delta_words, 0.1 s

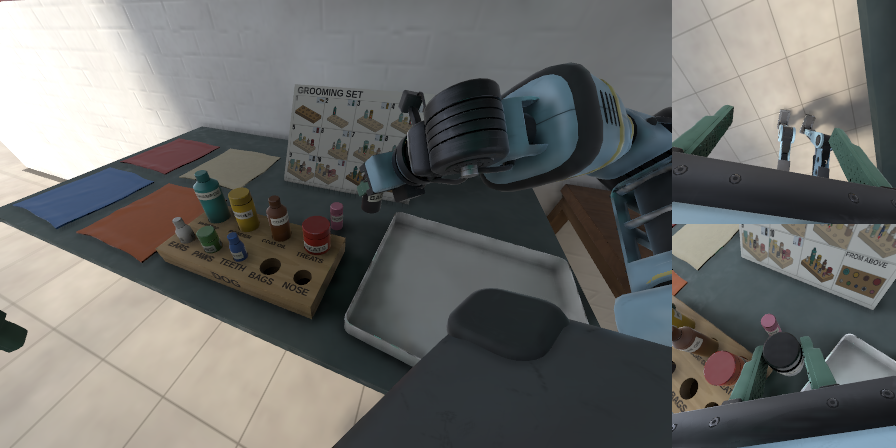R 72 229 368, -28 71 65, 92 -1 40, 38. L -363 222 55, 0 100 0, 81 0 58, 110. Base. Head -35 41. Camera 403, 0 66 75, 100 0 0

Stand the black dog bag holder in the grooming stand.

R left 41 up 2 near 29 ccw 5 close 3 L right 0 B500500500 E501500
